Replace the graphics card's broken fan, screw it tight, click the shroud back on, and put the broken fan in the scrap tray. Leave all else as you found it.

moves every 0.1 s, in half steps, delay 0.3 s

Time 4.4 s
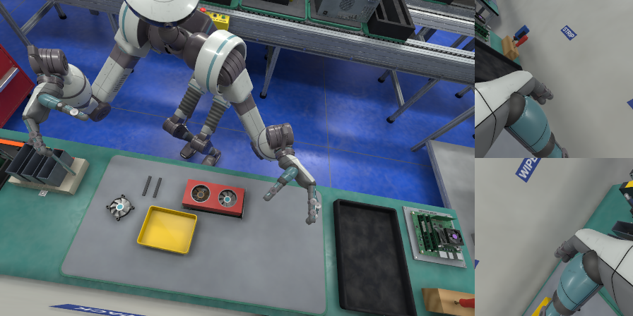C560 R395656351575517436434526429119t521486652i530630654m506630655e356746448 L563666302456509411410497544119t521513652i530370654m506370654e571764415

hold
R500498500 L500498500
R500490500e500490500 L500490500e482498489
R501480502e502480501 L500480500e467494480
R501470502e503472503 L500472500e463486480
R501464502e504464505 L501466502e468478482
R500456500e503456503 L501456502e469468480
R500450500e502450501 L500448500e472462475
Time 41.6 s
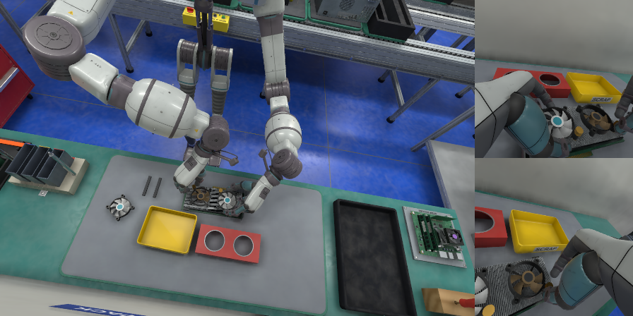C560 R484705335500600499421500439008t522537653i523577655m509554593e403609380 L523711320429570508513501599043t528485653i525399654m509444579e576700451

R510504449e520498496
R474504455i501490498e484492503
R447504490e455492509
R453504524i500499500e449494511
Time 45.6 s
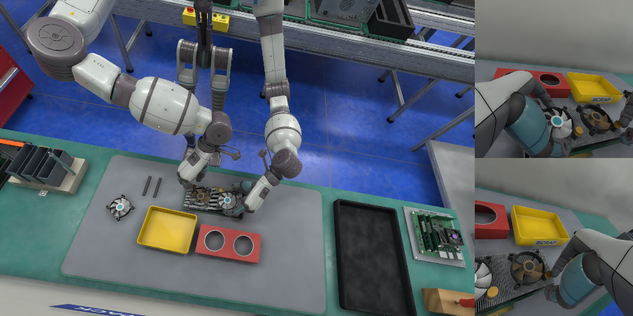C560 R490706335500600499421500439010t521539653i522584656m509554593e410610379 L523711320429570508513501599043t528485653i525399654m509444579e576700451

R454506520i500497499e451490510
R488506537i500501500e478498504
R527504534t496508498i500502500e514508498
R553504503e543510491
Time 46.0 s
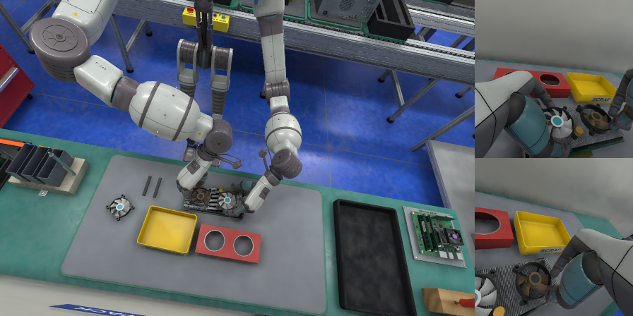C560 R486705331501600500421500438012t526533654i524576655m509554593e405609380 L523712320429570508513501599043t528485653i525399654m509444579e576700451

R549504467t500501500e549506490
R512504449e520498496
R473506456t500499501i501491499e484494503
R450504486i501491498e455490509
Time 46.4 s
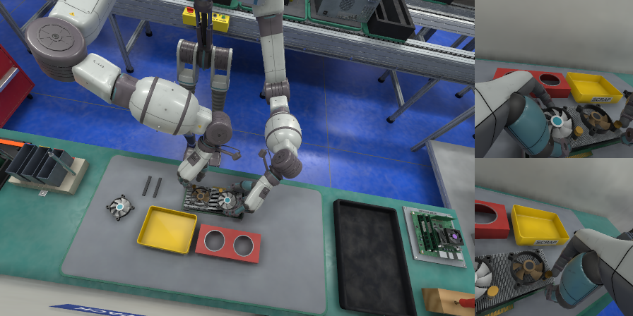C560 R490705335500600499421500439009t521540653i522584656m509554593e410610379 L523711320429570508513501599043t528485653i525399654m509444579e576700451

R452506520i501496499
R488506539t499504499i500501500
R527506534t497508498
R553504503e545508489
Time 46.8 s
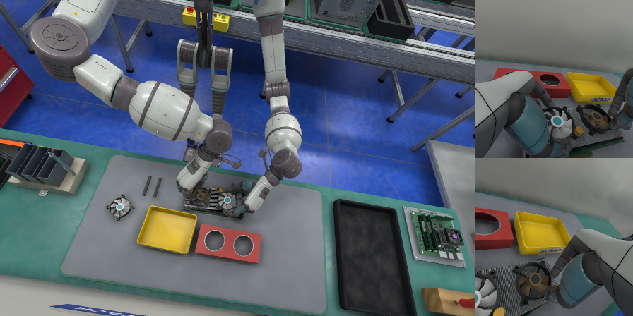C560 R485705332501600500421500438012t524532655i524575654m509554593e405609380 L523712320429570508513501599043t528485653i525399654m509444579e576700451

R549504467t500501499e549502488
R512504449t500499500e521496494
R473504456i501491498e484494503
R450504486i501492499e455492509
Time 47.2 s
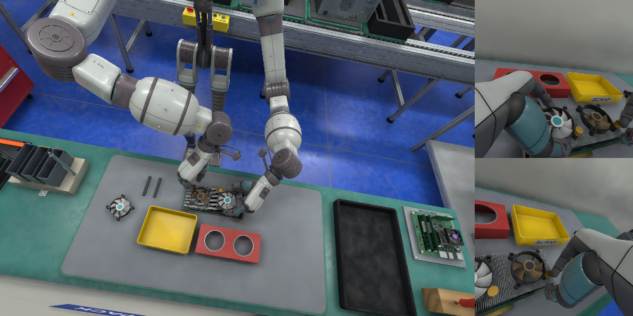C560 R490705335500600499421500439009t521539653i522584656m509554593e410610379 L523711320429570508513501599043t528485653i525399654m509444579e576700451

R452506520e449494511
R488506539t499504499i500501500e479500506
R527506534t496508499e514508498
R554504501e545508491
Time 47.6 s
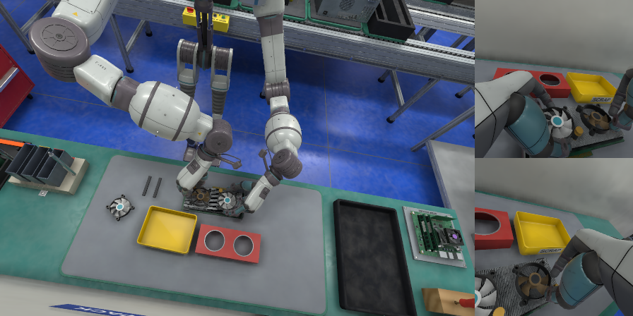C560 R485705332501600500421500438012t525532654i524576655m509554593e405609380 L523712320429570508513501599043t528485653i525399654m509444579e576700451

R549506467t500501500
R513504450
R471506458t500499500i501492499
R450504486t500499500i501491499e454490507
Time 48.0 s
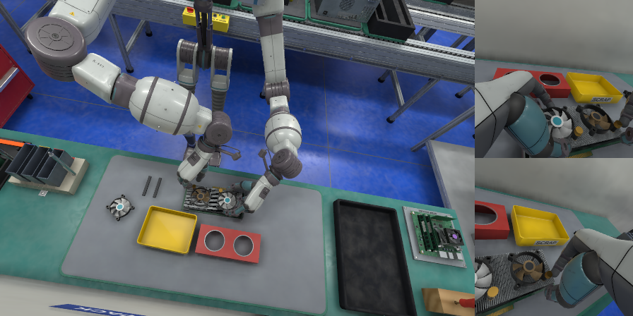C560 R490705335500600499421500439009t521540653i522584656m509554593e410610379 L523711320429570508513501599043t528485653i524399654m509444579e576700451

R454504520i500497500e451490510
R488504539i500500501e478498504
R525506534t496508498i500502500e514506498
R553506503t499503499e545510491
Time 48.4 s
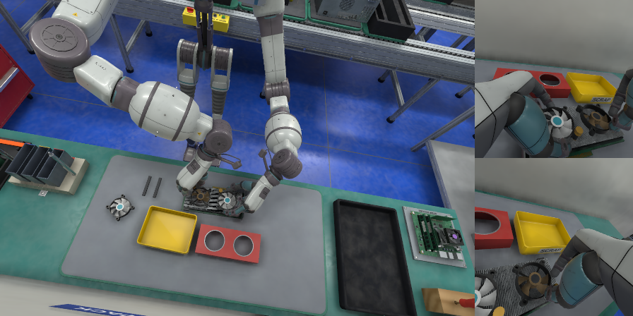C560 R486705331501600500421500438011t525533654i524576655m509554593e405609380 L523712320429570508513501599043t528485653i525399654m509444579e576700451

R549504467t500501500e549506490
R512504449e520500496
R473504456i501491498e482494503
R450504486i501491498e455490509
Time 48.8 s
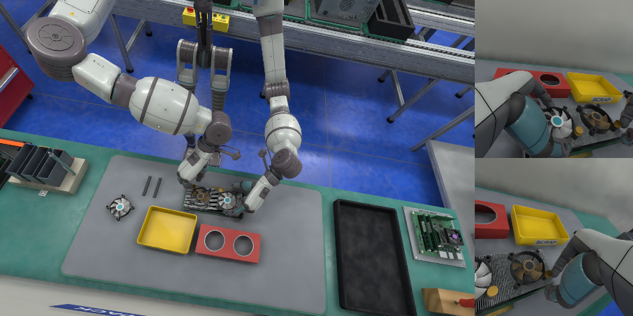C560 R491705334500600499421500439010t521539653i522585656m509554593e410610379 L523711320429570508513501599043t528485653i525399654m509444579e576700451

R452506522i500497500
R488506539i500500501
R527506534t497508498i500502500
R552504501t499503499i500501500
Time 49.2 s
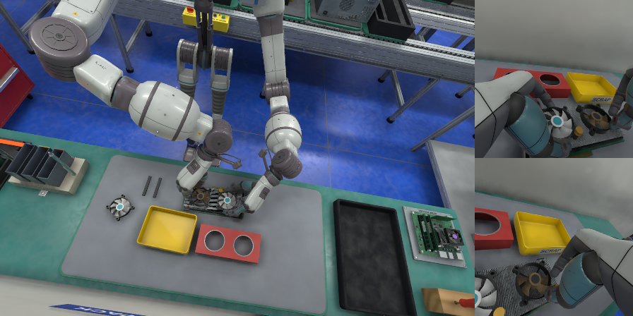C560 R486705331501600500421500438011t525533654i524576654m509554593e405609380 L523712320429570508513501599043t528485653i525399654m509444579e576700451

R549504467e549502488
R512504449t500499500e521494494
R473506456i501491498e484490503
R450504486i501492498e455490509
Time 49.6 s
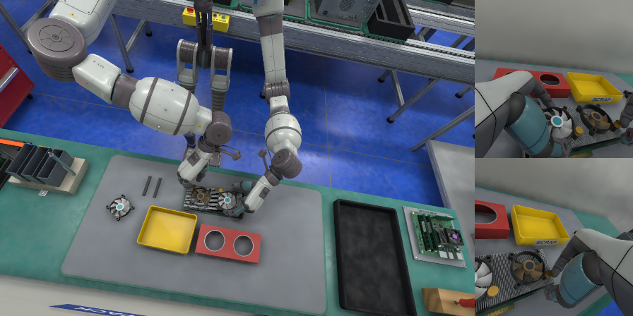C560 R491705334500600499421500439009t521540653i522585656m509554593e410611379 L523711320429570508513501599043t528485653i525399654m509444579e576700451

R453506518e449494511
R485506521i500501500e480500504
R518506505t496508499i500502501
R529504493t499506499
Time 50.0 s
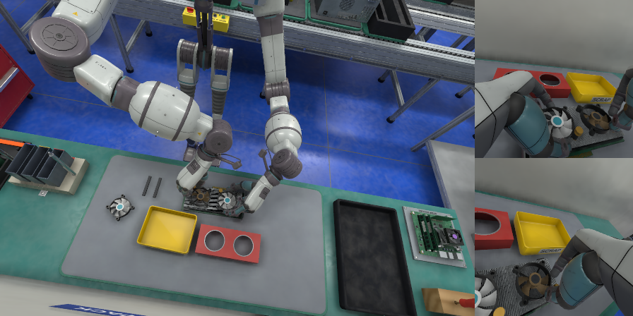C560 R486705331501600500421500438011t525533654i524576654m509554593e405609380 L523712320429570508513501599043t528485653i525399654m509444579e576700451

hold
Rt501500500
Rt500499500
hold
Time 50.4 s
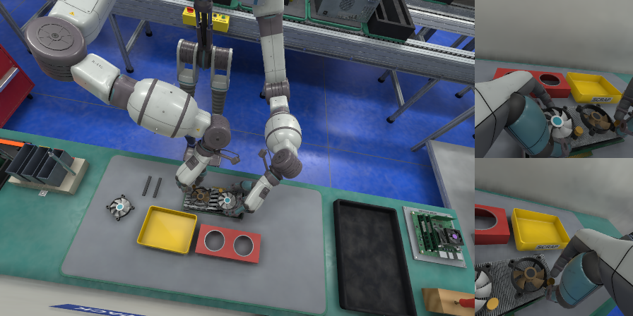C560 R488706333500600500421500438006t521540653i524578655m509554593e407610379 L523712320429570508513501599043t528485653i525399654m509444579e576700451

Rt500499500
R502504506
R502502522502500499500
R511502516
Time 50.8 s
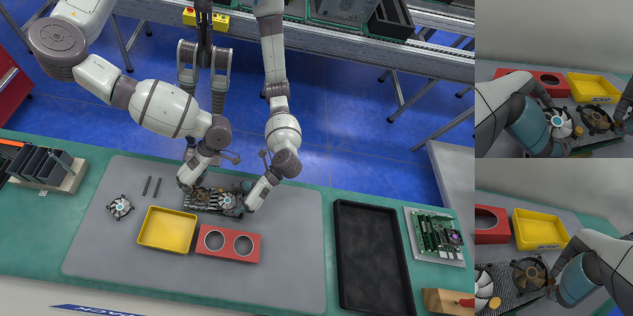C560 R488706333500600500421500438006t521539653i524578655m509554593e407610379 L523712320429570508513501599043t528485653i525399654m509444579e576700451

R531504485
R525504457i500497499e529498493
R494504450i501493498e501490498
R458504471i501493498e466488506
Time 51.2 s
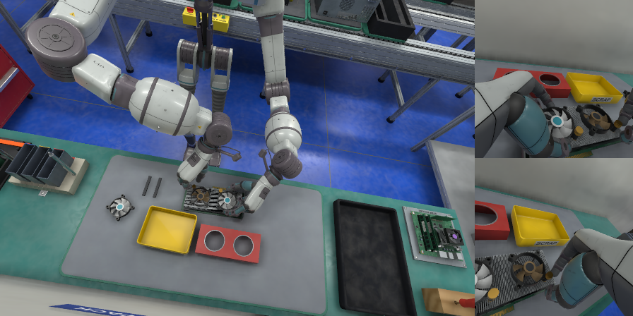C560 R490705335501600500421500439009t521539653i523583656m509554593e408611379 L523711320430570508513501599043t528485653i524399654m509444579e576700451

R445506506i501494498e447492511
R468504532t501504499i501497499m500500499e461496509
R507506540t497515496i501493498m500500497e496504501
R543504519t500520495i502488497m500499496e531508493
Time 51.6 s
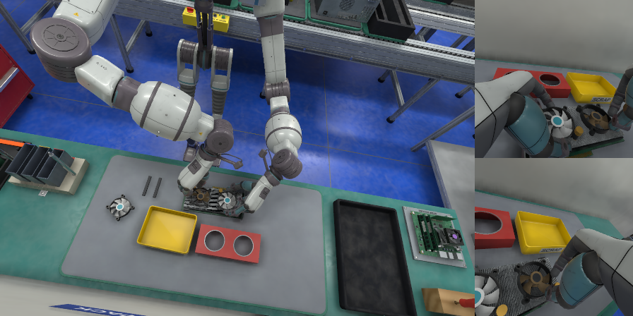C560 R487705330501600500421501438010t524535654i524577654m509554593e405609380 L523712320429570508513502599043t528485653i525399654m509444579e576700451

R558506483t501515496i502489497m500500496e551508489
R533506457t501509498m500500496e535502492
R501506448501498498500t499487503i500500501m500500503e506496498
R464506471t499485504i499500500m500500503
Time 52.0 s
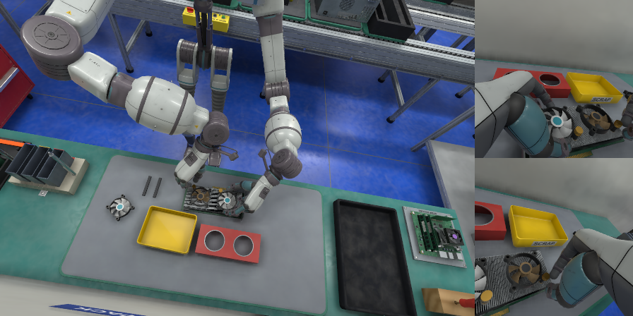C560 R488705336500600500421500439000t523548650i524575654m509554590e408610379 L523711320429570508513501599043t528485653i525399654m509444579e576700451

R451502502t498485503m500500504
R468506532t497492502i500501500m500501502
R506508542t492499500
R543504519t497504499e533504492
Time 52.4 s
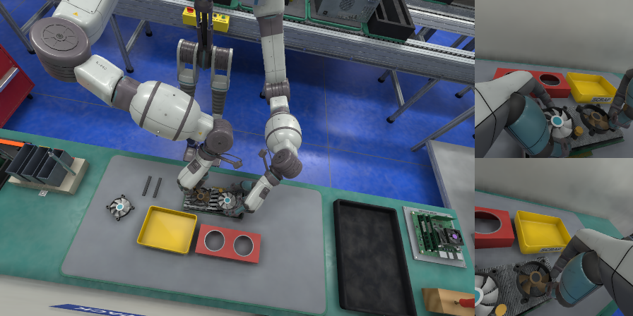C560 R487705330501600500421501438008t525537654i523577655m509554591e405609380 L523712320429570508513502599043t528485653i525399654m509444579e576700451

R558504483t500506499e554502486
R531504456e537498491
R491506448e502498499
R456504471i501492498e466492506
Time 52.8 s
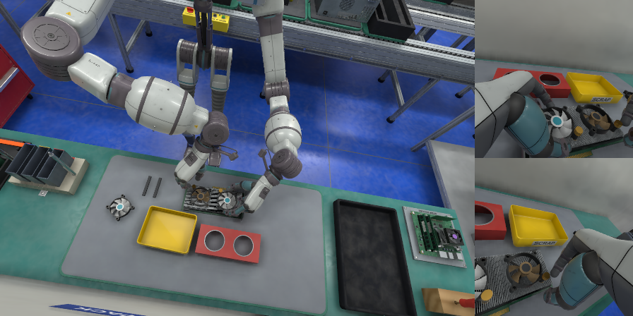C560 R489705336501600500421501438014t520533654i523581656m509555593e408610379 L523711320429570508513501599043t528485653i524399654m509444579e576700451

R445504506t501501500i501494499e447492511
R468506532i500499500e461498509
R507506540t496508498e496506501
R543504519t498507498i500502500e533510492
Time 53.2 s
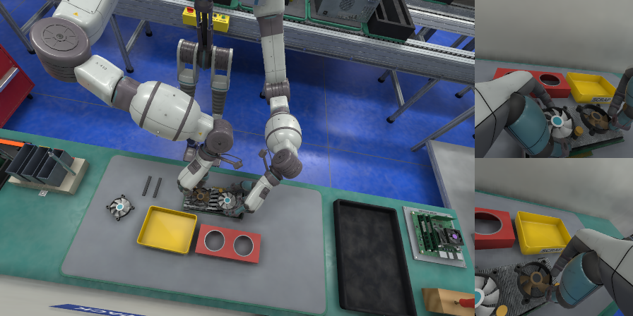C560 R486705331501600500421501438013t525532655i524576655m509555593e405609380 L523712320429570508513502599043t528485653i525399654m509444579e576700451

R558506483t499502499i500501500e553510489
R531504456e538502493
R492504450t500499501e502496499
R456504471i501492499e466492506
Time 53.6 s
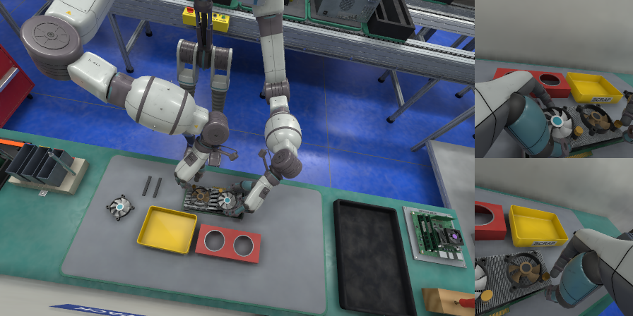C560 R489705336501600500421501438007t521540653i523580655m509555593e408610379 L523711320429570508513501599043t528485653i525399654m509444579e576700451

R445504506i501494499e449492511
R468506532i500499499e461498509
R508508541t496507498i500501500e496506501
R543506519t498507498e531510493
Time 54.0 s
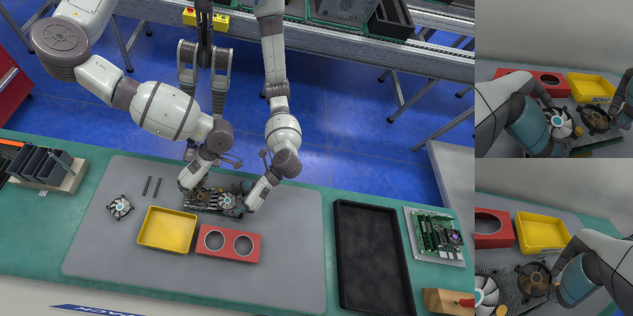C560 R486705331501600500421501438013t525532655i524576655m509555593e405609380 L523712320429570508513502599043t528485653i525399654m509444579e576700451

R558504483t500502499e553508489
R531504456t500499500e535502492
R492504450t500499500e502496499
R456506471i501493498e466492506
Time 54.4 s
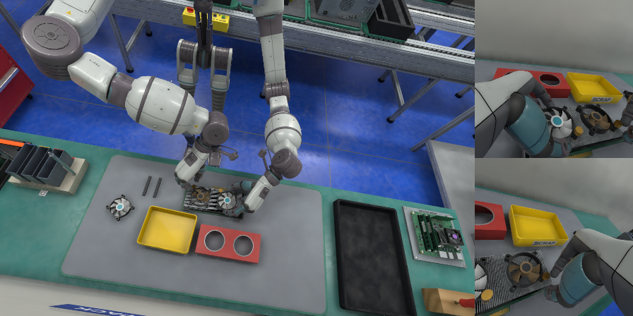C560 R489705336501600500421501438008t521539653i523580656m509555593e408610379 L523711320429570508513501599043t528485653i525399654m509444579e576700451

R445502506i501494498
R468506532i500499500
R508506541t496507499i500501501
R543504519t499507499
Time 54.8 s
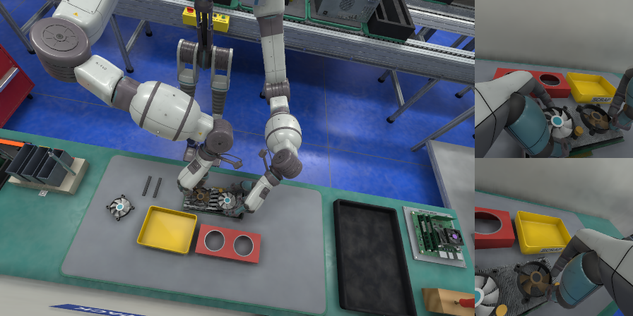C560 R487705330501600500421501438011t523534654i524577655m509555593e405609380 L523712320429570508513502599043t528485653i525399654m509444579e576700451

R558506483t500502500i500501500e555504488
R531506456t500499500
R491504448t500499500i501493498
R456506471i501492498
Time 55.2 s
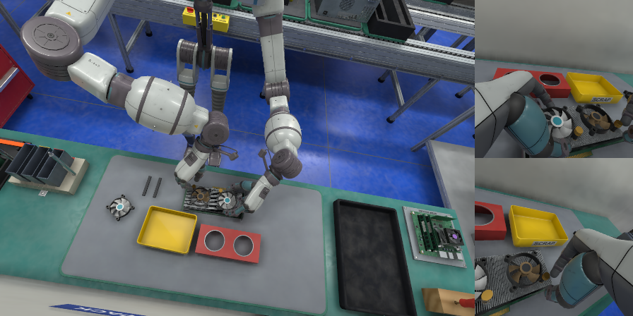C560 R490705335501600500421501439009t521540653i522584656m509555593e408611379 L523712320429570508513502599043t528485653i525399654m509444579e576700451

R445504506i501494499
R470504532i500499500e463494509
R508506541t496507499i500501501e498498501
R543504519t498507499e533504492
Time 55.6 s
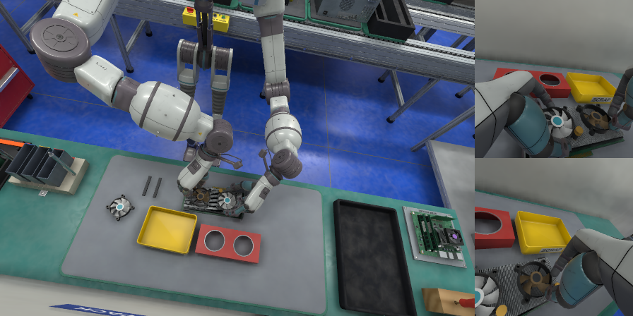C560 R487705330501600500421501438011t524534654i524577654m509555593e405610380 L523712320429570508513502599043t528485653i525399654m509444579e576700451

R556506486t500502499i500501500e553508489
R531504456
R491504448t500499500
R456506471i501493498
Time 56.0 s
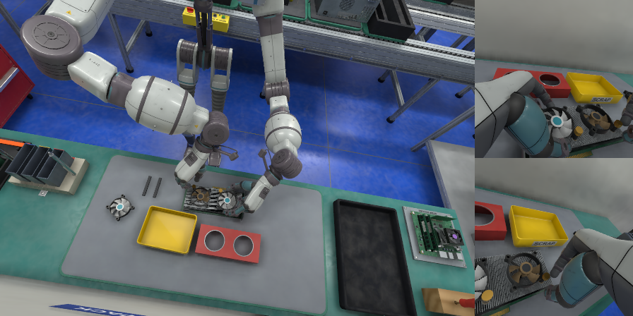C560 R489705336501600500421501438008t521539653i523580656m509555593e408610379 L523711320429570508513502599043t528485653i525399654m509444579e576700451

R445504506i501494499
R469504522i500499500e464492506
R504508513t496507499
R529508498t498509498
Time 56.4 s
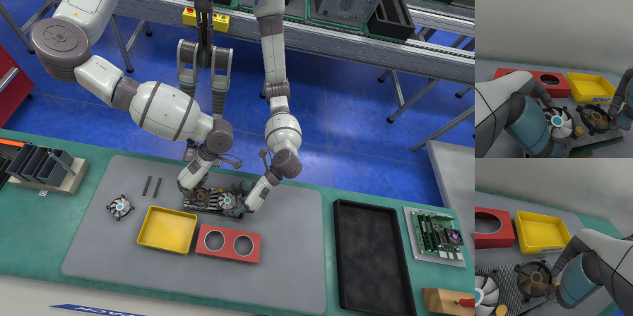C560 R486705331502600500422501438013t526532655i524577654m509555593e405610380 L523712320429570508513502599043t528485653i525399654m509444579e576700451

R525510493t499506499
R507510494t500502499i500501500
R499508496t500499500
hold
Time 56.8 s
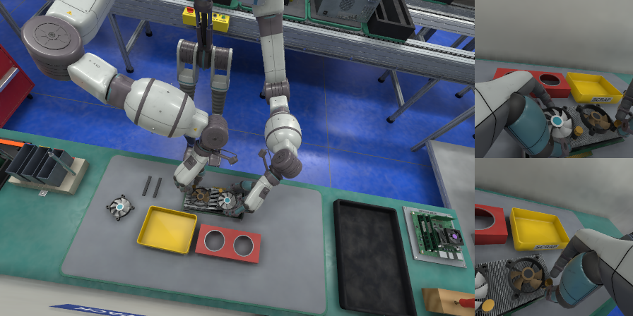C560 R488706333501600500421501438005t521540653i524577655m509555593e407610379 L523712320429570508513502599043t528485653i525399654m509444579e576700451

hold
Rt501499500
R501502496
R500498494
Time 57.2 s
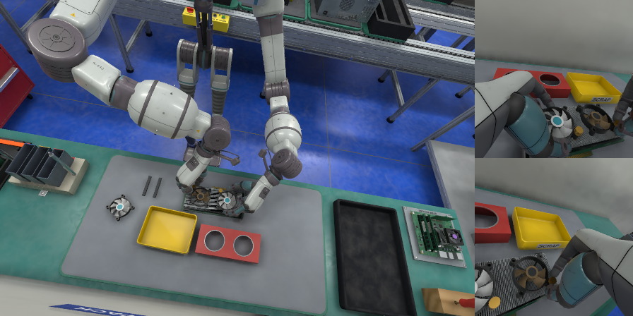C560 R487706333501600500421501438006t521540653i524577655m509555593e407611380 L523712320429570508513502599043t528485653i525399654m509444579e576700451

R501498504501498502500
R504500522
R515504516e510500497
R533504484e533500492
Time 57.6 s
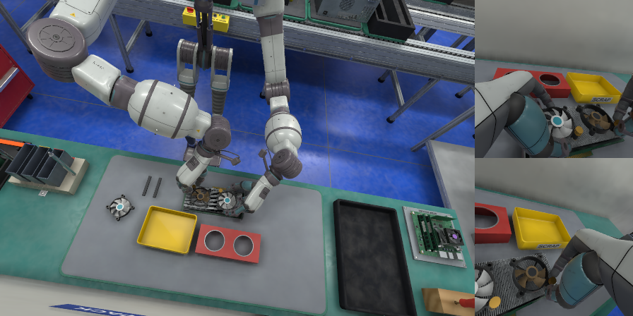C560 R488705333501600500421501438007t522539653i524577655m509555593e407610379 L523712320429570508513502599043t528485653i525399654m509444579e576700451

R525504457e533498492
R494504450i501493499e502496499
R460504470i501492499e468494505
R447502505i501493499e449492511
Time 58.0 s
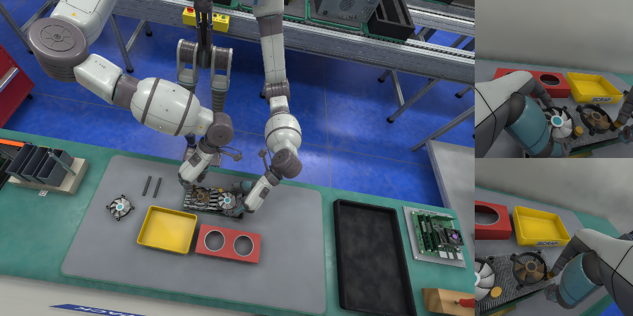C560 R491705334500600500422500438010t522539653i523584656m509555593e411610379 L523711320430570508513501599043t528485653i524399654m509444579e576700451

R468506532i500499500e461498509
R507506540t495507499i500502500e497506503
R543506519t497507499e531510493
R558504483t499502500e553508489
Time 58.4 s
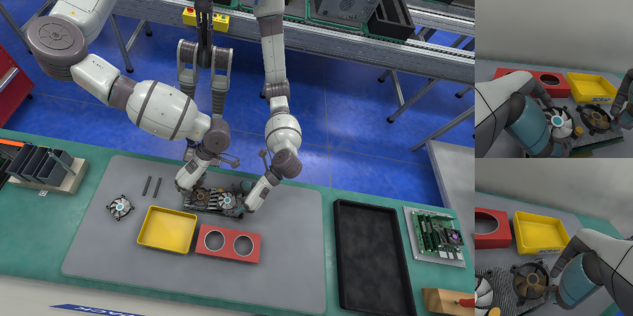C560 R485705332501600500422501437013t525532654i524575655m509555593e404609380 L523712320429570508513502599043t528485653i525399654m509444579e576700451

R531506457t500499500e537502491
R491504448i501493499e502494499
R458504471i501492499e466492506
R447502505i501493499e449492511
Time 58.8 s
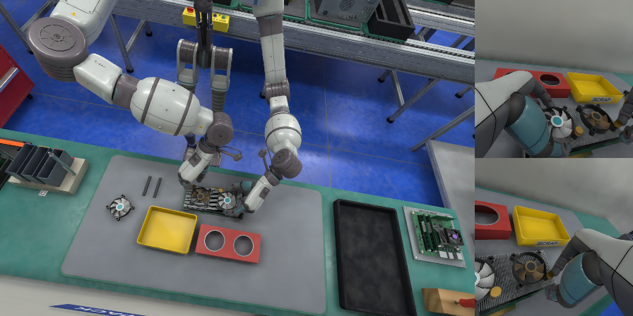C560 R491705334500600500422500438010t521540653i523585656m509555593e411610379 L523712320429570508513502599043t528485653i525399654m509444579e576700451

R470506532t501502500i500499500e461498509
R507506540t496507499i500501500e496506501
R541504519t499507499e531510493
R558506485t500502499e553510489
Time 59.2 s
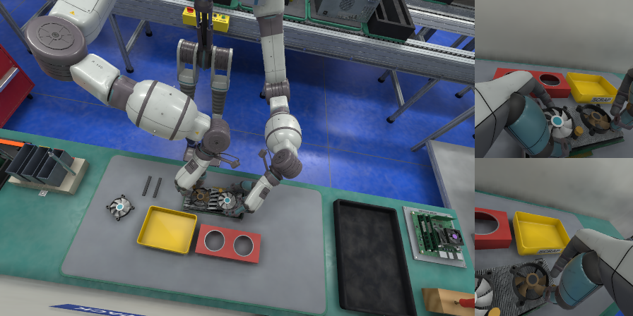C560 R484705333501600500422500437011t522534654i524575655m509555593e404609380 L523712320429570508513502599043t528485653i525399654m509444579e576700451

R531504456e538502493
R494504450t500499500e504496499
R458504471i501492499e466492506
R447504505i501493499e449492511
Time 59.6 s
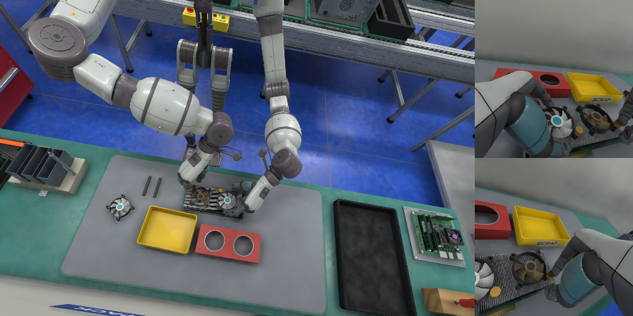C560 R491705334500600500422500438010t521540653i522585656m509555593e411610379 L523712320429570508513502599043t528485653i525399654m509444579e576700451

R467506522i500498500e463496509
R504508513t496507499i500501500e502504499
R527508498t498508498e524508495
R525510493t499505499e522508496
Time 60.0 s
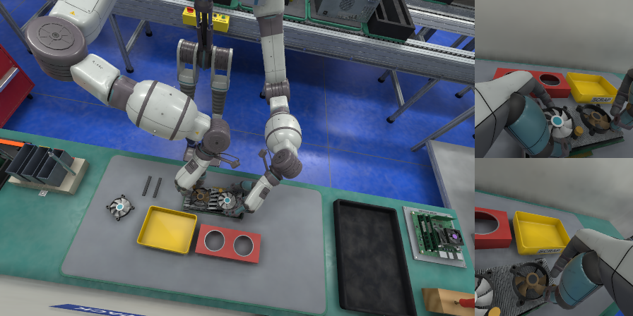C560 R485705332501600500422501437013t525531655i524576655m509555593e404609380 L523712320429570508513502599043t528485653i525399654m509444579e576700451

R508512493t500501500i500501500
R499510496t500499500
hold
hold
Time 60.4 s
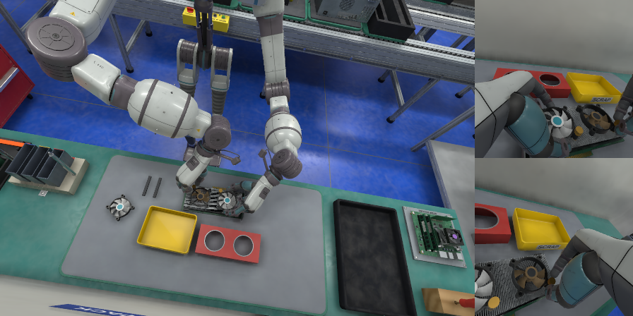C560 R488706333500600500422500438005t521540653i524577655m509555593e407610379 L523712320429570508513502599043t528485653i525399654m509444579e576700451

hold
Rt500502500i500497500
R500502494t500504500i500495500
R500502494502502499500
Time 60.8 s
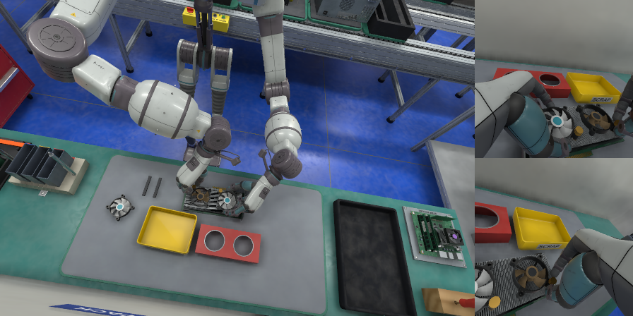C560 R488706333500600500422500437007t521539653i524577655m509555593e407610379 L523712320429570508513502599043t528485653i525399654m509444579e576700451

R500504494t500503500i500495500
Rt501498500i501495500
R499504496500500500500t501502499i501497499
Rt501508498i501492497m500500497
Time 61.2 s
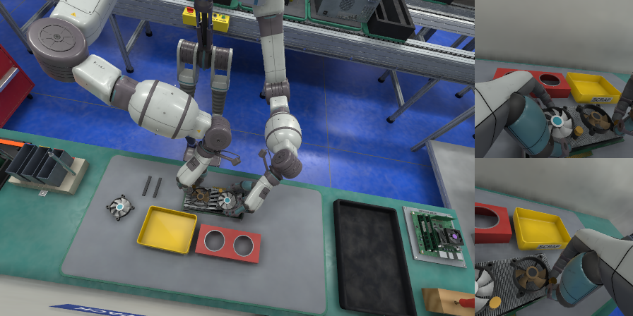C560 R488706333501600501421501438002t521541653i524573655m509555593e407610379 L523712320429570508513502599043t528485653i525399654m509444579e576700451

R501504496t502515496i502488495m500499496
R503502495
R501498496t501514496i502488496m500500496
R500492494m500500496
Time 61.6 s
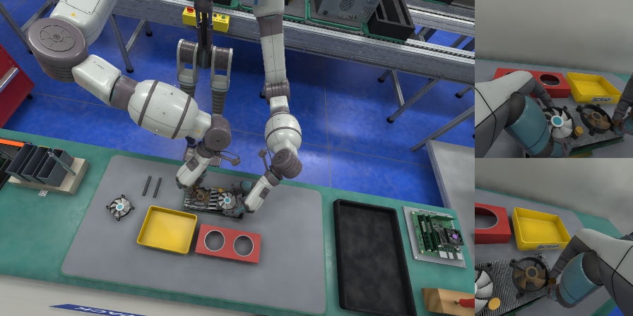C560 R487706333501600500421501438001t521541653i524571655m509555591e407610379 L523712320429570508513502599043t528485653i525399654m509444579e576700451

R500486494m500500496
R500476494t502513496m500500496
R501474496
R499478498m500500496e495482497
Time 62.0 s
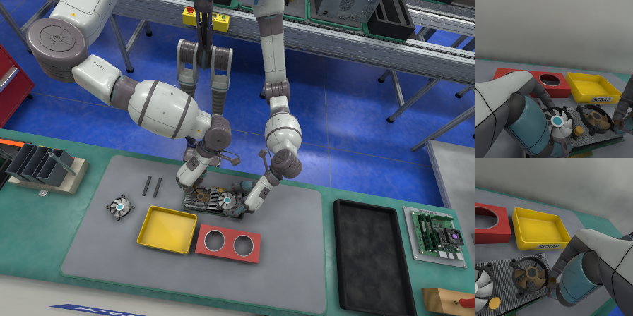C560 R488705332501600500421501438000t520543653i524571655m509554586e407610379 L523712320429570508513502599043t528485653i525399654m509444579e576700451

R499480496e495480497
R500486494m500501497
hold
hold
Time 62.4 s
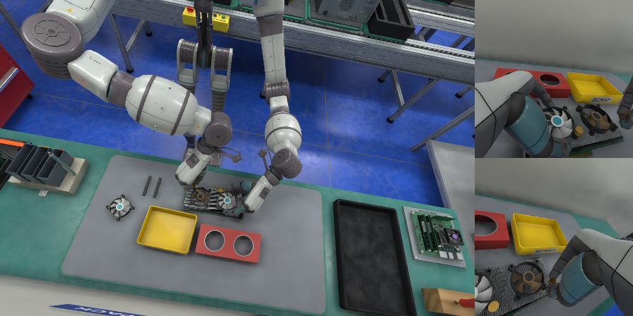C560 R487699333501600500421501438000t521543653i524571655m509554581e406606379 L523712320429570508513502599043t528485653i525399654m509444579e576700451

hold
R489492499 L494520502t496490500i498509500
R473478502 L492504502t498496500i499503500
R451464504 L492502502t500501500i501500500
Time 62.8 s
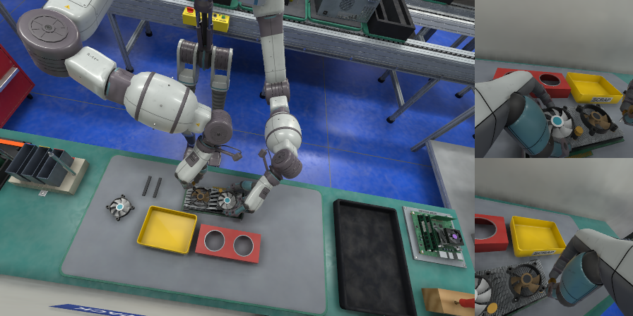C560 R487698333501600500421501438000t521543653i524571655m509555580e406605379 L523712320429570508513501599043t528485653i525399654m509444579e576700451

R436456510e435462519 L494500502t502501500i501500500
R422454517e422458525 L497482503t502501500i501499500
R414456521e418460532 L495460504t502501500i500499500
R411462522e415466537 L487448504t501503500i500497500
